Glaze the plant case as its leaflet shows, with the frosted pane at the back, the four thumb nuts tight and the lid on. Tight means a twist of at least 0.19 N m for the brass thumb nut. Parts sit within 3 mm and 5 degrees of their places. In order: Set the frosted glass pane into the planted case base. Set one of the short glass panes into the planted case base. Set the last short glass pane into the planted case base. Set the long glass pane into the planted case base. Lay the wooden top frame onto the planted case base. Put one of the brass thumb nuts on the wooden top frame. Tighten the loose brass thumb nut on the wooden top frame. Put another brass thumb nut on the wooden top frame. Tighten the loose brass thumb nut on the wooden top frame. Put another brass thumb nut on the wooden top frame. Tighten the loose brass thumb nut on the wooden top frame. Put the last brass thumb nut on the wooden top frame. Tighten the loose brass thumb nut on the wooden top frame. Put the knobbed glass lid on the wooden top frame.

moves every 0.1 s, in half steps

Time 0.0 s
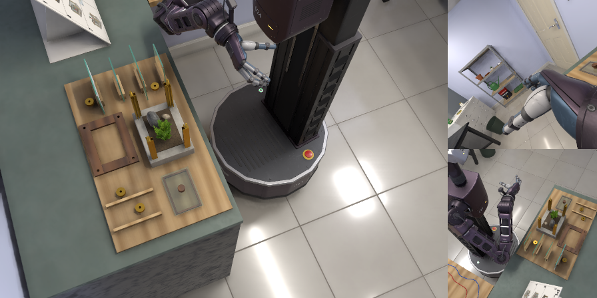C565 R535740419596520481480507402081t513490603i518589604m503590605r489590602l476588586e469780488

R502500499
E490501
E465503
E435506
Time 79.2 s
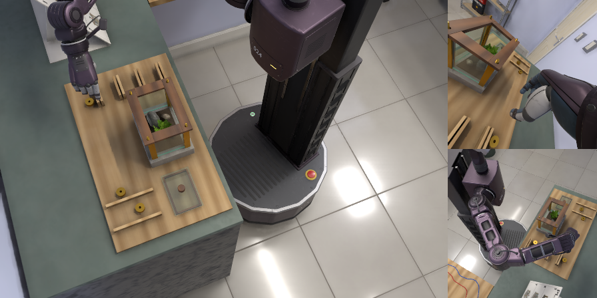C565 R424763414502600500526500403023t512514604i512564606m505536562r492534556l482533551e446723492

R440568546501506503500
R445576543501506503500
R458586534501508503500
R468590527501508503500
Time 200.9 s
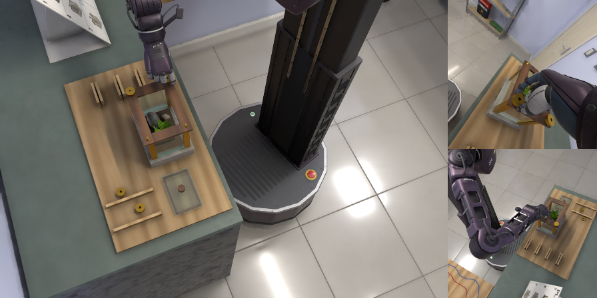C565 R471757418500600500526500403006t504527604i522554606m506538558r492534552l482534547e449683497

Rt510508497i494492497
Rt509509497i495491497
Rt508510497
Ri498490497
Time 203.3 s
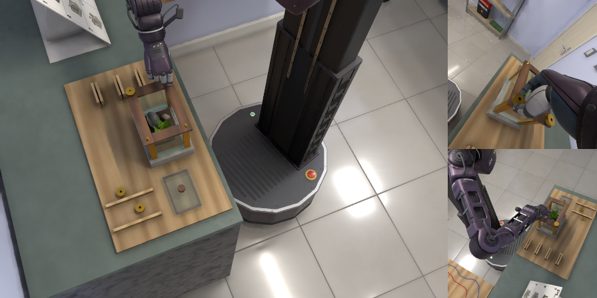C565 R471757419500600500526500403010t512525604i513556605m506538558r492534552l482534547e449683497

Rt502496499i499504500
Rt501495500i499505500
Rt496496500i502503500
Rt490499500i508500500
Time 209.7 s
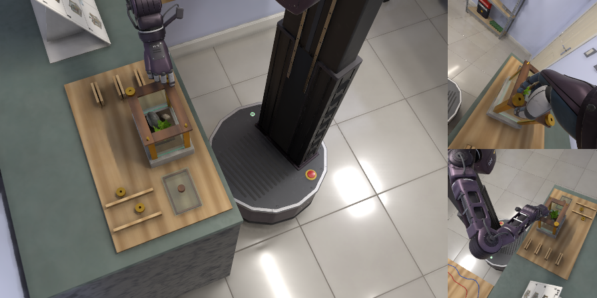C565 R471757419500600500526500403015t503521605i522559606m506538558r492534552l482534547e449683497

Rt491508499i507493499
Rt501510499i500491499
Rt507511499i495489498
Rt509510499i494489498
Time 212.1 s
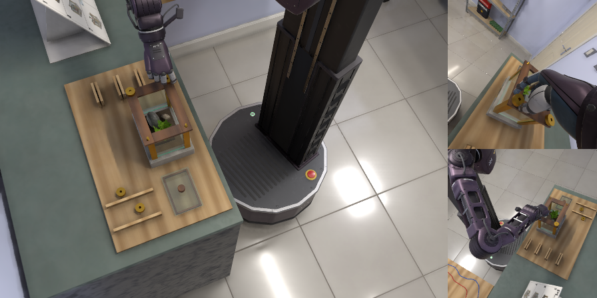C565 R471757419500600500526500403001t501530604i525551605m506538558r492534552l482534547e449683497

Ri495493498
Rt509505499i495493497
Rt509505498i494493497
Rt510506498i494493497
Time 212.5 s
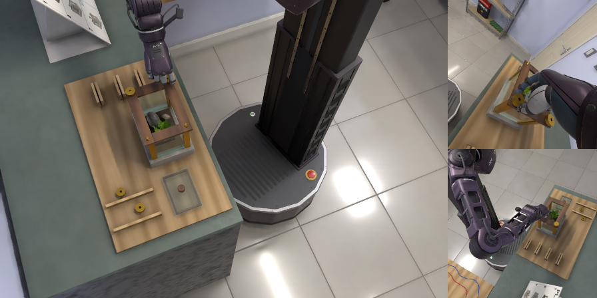C565 R471757418500600500526500403006t504528604i521553605m506538558r492534552l482534547e449683497

Rt511507497i494493497
Rt510508497i494492497
Rt509509497i495491497
Rt508510497
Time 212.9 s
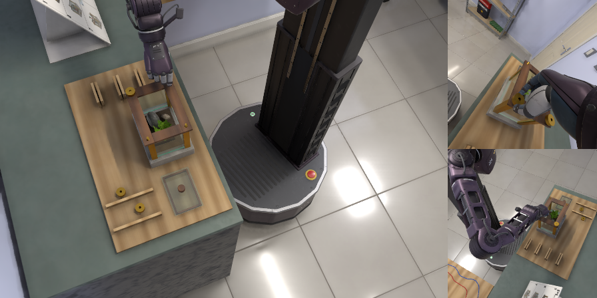C565 R471757419500600500526500403010t511524604i513556605m506538558r492534552l482534547e449683497

Rt504499500i498501500
Rt502496500i499504500
Rt501496500i499505500
Rt497497500i503503500
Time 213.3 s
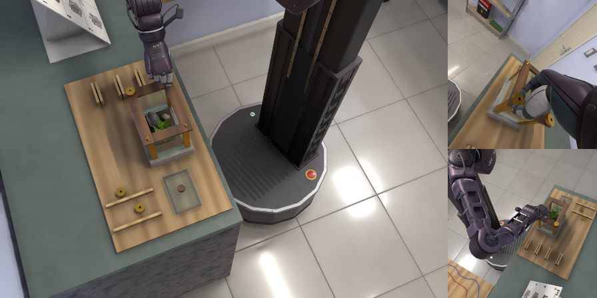C565 R471757419500600500526500403016t514521604i512560605m506538558r492534552l482534547e449683497

Rt490500500i509500500
Rt485504500i513496500
Rt486507500i512493500
Rt494508499i506493499
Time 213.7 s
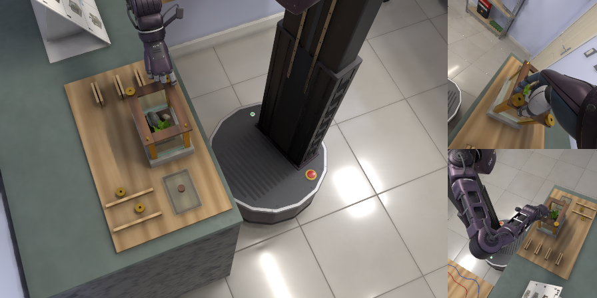C565 R471757419500600500526500403012t500523605i525557605m506538558r492534552l482534547e449683497

Rt502510499i499491499
Rt508511499i495489498
Rt509507500i494491498
hold
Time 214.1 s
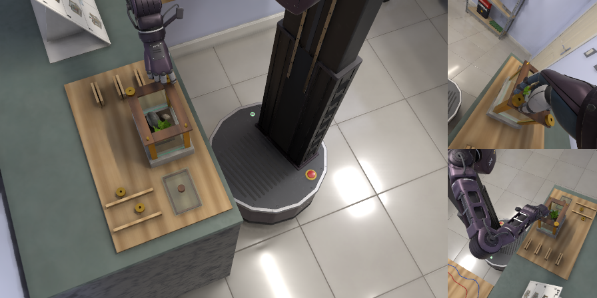C565 R471757418500600500526500403003t501530605i525551605m506538558r492534552l482534547e449683497

Rt509506499i495493497
Rt509506498i495493497
Rt510506498i494493497
Rt511506497i494493497
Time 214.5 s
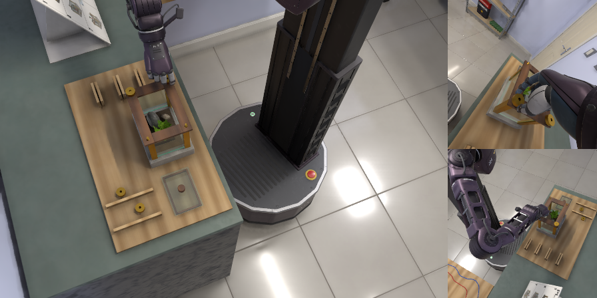C565 R471757419500600500526500403007t504527604i520554606m506538558r492534552l482534547e449683497

Rt511507497i494492497
Rt511509497i495491497
hold
Rt505500500i498500500
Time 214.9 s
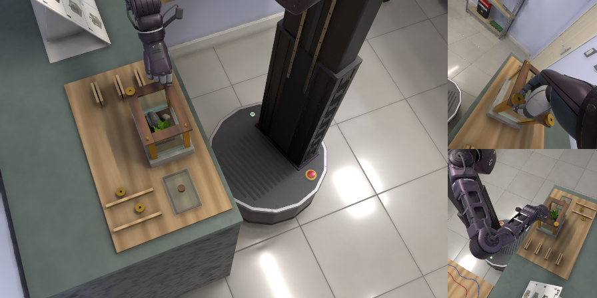C565 R470757418500600500526500403010t511525604i514556605m506538558r492534552l482534547e449683497

Rt503497500i499503500
Rt503495500i499505500
Rt500496500i500503500
Rt493499500i506501500
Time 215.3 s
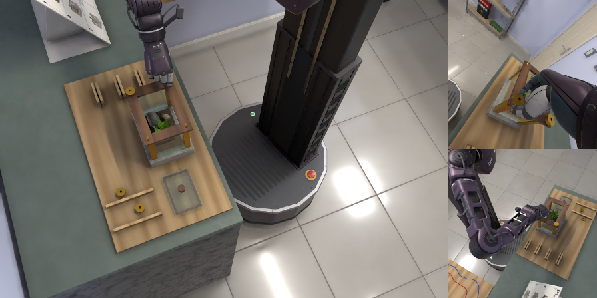C565 R471757419500600500526500403017t514520604i513560605m506538558r492534552l482534547e449683497

Rt487503500i512497500
Rt485507500i514494500
Rt490508500i509493500
Rt498509499i501492499
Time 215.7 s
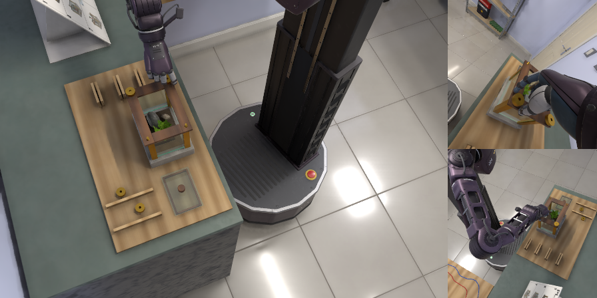C565 R471757419500600500526500403008t498526605i527554606m506538558r492534552l482534547e449683497

Rt506510499i495490498
Rt509511498i494489497
Rt509505500i495492498
Rt509505499
Rt509505499i494493497
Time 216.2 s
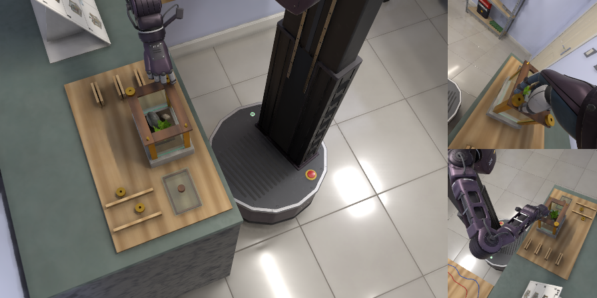C565 R471757418500600500526500403003t501530604i524552606m506538558r492534552l482534547e449683497

Rt510505499i494492497
Rt510505498i493492497
Rt511506498i494492497
Rt511508497i495491497
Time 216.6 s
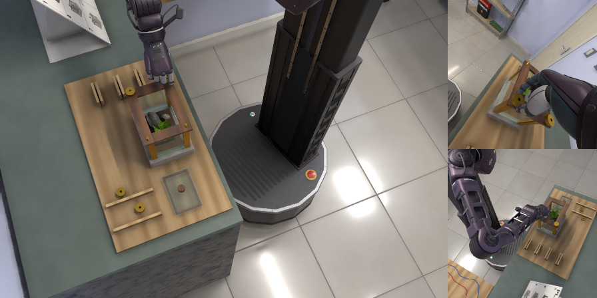C565 R471757418500600500526500403007t505527604i519555606m506538558r492534552l482534547e449683497

Rt510509497i496490497
hold
Rt504508498i500492498
Rt503501499i500499499
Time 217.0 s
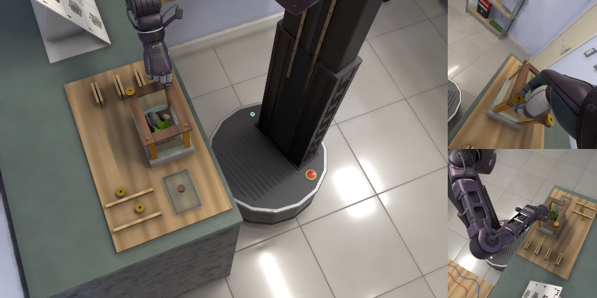C565 R470757418500600500526500403010t512525604i512556605m506538558r492534552l482534547e449683497

Rt503495500i500504500
Rt503495500i499504500
hold
Rt500498500
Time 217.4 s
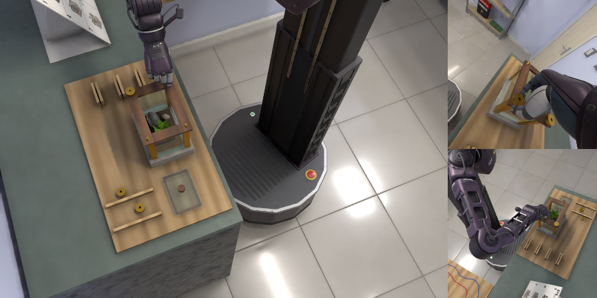C565 R471757419500600500526500403017t514520604i512560605m506538558r492534552l482534547e449683497

Rt499499500i501501500
Rt500501500i500499500
Rt499500500i500499500m500500501r500500501
Rt498499500i500499500m500499503r500500502l500500501
Rt499498500
Rr500500502l500500501
R502500497m500500502l500500501
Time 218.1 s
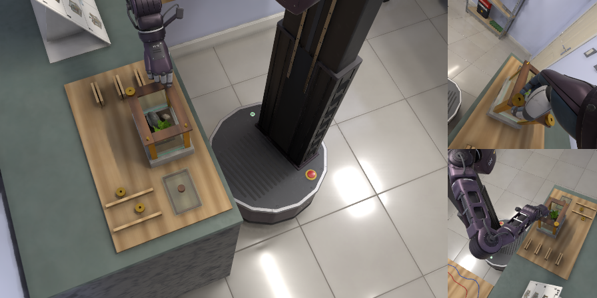C565 R471757419500600500526500403018t513518604i512560606m506537561r492534554l482534548e449683497

R503500495l500500501
Rr500500501l501499502
Rm500499501
Rl500500501
hold
Rt500501500i500497500
Rt500504500i500494500
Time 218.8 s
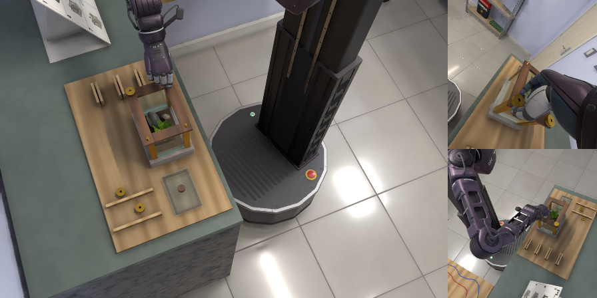C565 R471757418500600500526500403017t513518604i512559606m506536563r492534555l482533550e449683497

Ri500494500
Rt500504501i501494500
Rt499500500i501497499
Rt500505499i501493498m499500499r500500499l501500499
Rt501506498i501492498m500500497r500500497l501500498
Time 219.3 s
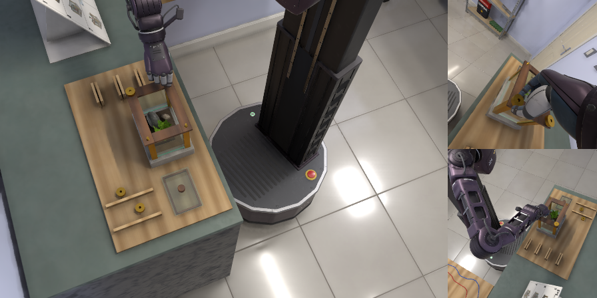C565 R471757418500600500526500403012t513521605i513555606m506536563r492534555l482533550e449683497

Rt501507498i501492498
Ri501492498m500500497l500500498
Rm500500497r500500498l500500498
Rr500500498
Rt501507499i501491498m500500497r500500498l500500498
Rr499500498
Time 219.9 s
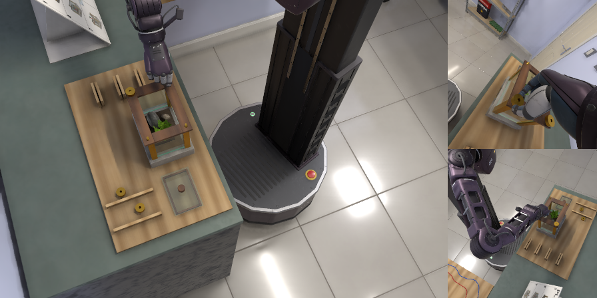C565 R471757418500600500526500403011t513522604i513554606m506536557r492534551l482533546e449683497

Rm500500498l500501498
Rm500501498r500501498
hold
Rr500501499
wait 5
R504498500
hold
hold
Rt501510498i502490498
Rt500502499i500498499m500500501r500500501l500500501
Rt500495500i500505500m500500502r500500502l500500502
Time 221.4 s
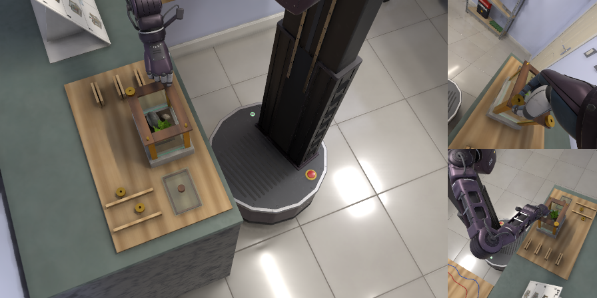C565 R471757418500600500526500403012t512522604i513555606m506537554r492535549l482534544e449683497

Rt498495500i502504500m500500503
Rt493498500i508502500r500499502
Rt487503500i512497500m500500502l501499501
Rt487506500i513494500r500500502l501499501
